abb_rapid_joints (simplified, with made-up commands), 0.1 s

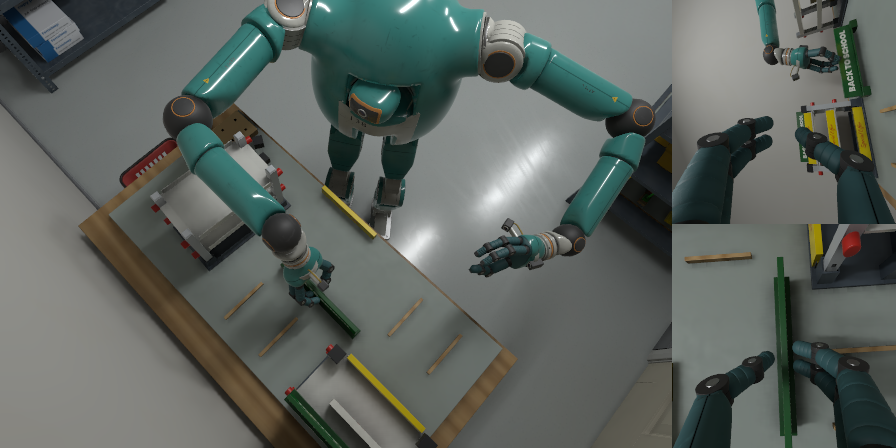R joints 94 49 -75 85 -87 65 -89, 577 -67 89, 22 31 -93, 82 -57 0, 19, tips 0 -19 145, 12 17 146, -12 17 146. L joints 28 82 -36 101 -154 -49 -144, 483 257 197, 44 -86 24, 34 -8 -94, 24, tips 0 21 146, 12 -20 147, -12 -20 147. Torso joints 473. Base. Camera 773 -6 1092, -34 -5 -94, -17 98 1
T_ROB_R: MoveAbsJ [94.1,49.0,-75.1,84.9,-87.1,64.9,-89.3], v10, fine, tool0;
T_ROB_R: g_MoveTo 19.3;
T_ROB_R: Set_thumb [0.0,-19.0,145.3];
T_ROB_R: Set_index [11.5,17.4,146.0];
T_ROB_R: Set_middle [-11.5,17.4,146.1];
T_ROB_L: MoveAbsJ [28.1,81.7,-35.7,100.8,-154.5,-49.1,-143.7], v10, fine, tool0;
T_ROB_L: g_MoveTo 23.7;
T_ROB_L: Set_thumb [0.0,20.9,145.6];
T_ROB_L: Set_index [11.5,-19.7,146.8];
T_ROB_L: Set_middle [-11.5,-20.2,147.1];
Set_torso [472.8];
Set_base [0.0,0.0,0.0];

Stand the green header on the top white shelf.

T_ROB_R: MoveAbsJ [93.0,48.4,-75.6,84.6,-88.1,63.9,-89.2], v80, fine, tool0;
T_ROB_R: g_MoveTo 19.7;
T_ROB_R: Set_thumb [0.0,-19.0,145.1];
T_ROB_R: Set_index [11.5,17.8,146.2];
T_ROB_R: Set_middle [-11.5,17.8,146.2];
T_ROB_L: Set_thumb [0.0,21.3,145.6];
T_ROB_L: Set_index [11.5,-19.5,147.1];
T_ROB_L: Set_middle [-11.5,-19.8,147.2];
